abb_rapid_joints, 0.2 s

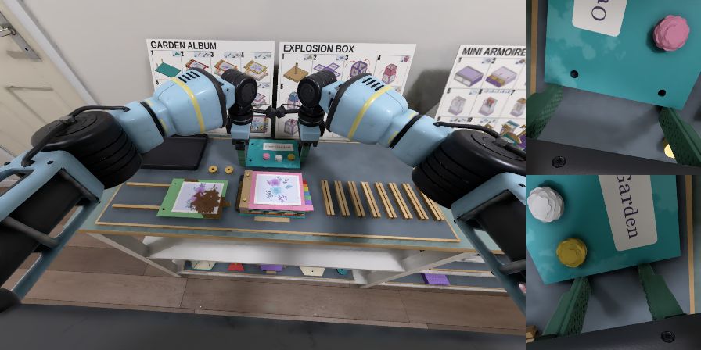R joints 116 11 -81 55 79 -91 -48, 659 -103 29, 0 0 -100, 100 0 0, 50. L joints 118 9 -87 52 84 -89 -46, 657 87 27, 0 1 -100, -100 0 0, 98. Torso joints 295. Base. Head 3 51. Camera 224 4 440, 63 3 -78, 5 -100 0
T_ROB_R: MoveAbsJ [115.7,11.5,-80.8,54.7,78.9,-91.1,-47.6], vmax, fine, tool0;
T_ROB_R: g_MoveTo 49.8;
T_ROB_L: MoveAbsJ [118.3,8.9,-86.7,52.2,83.8,-88.8,-46.5], vmax, fine, tool0;
T_ROB_L: g_MoveTo 98.0;
Set_torso [295.0];
Set_base [0.0,0.0,0.0];
Set_head [2.9,51.1];

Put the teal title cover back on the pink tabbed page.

T_ROB_R: MoveAbsJ [115.7,10.9,-80.8,54.3,78.9,-91.1,-47.5], vmax, fine, tool0;
T_ROB_L: MoveAbsJ [118.3,8.2,-86.7,51.6,83.8,-88.7,-46.6], vmax, fine, tool0;
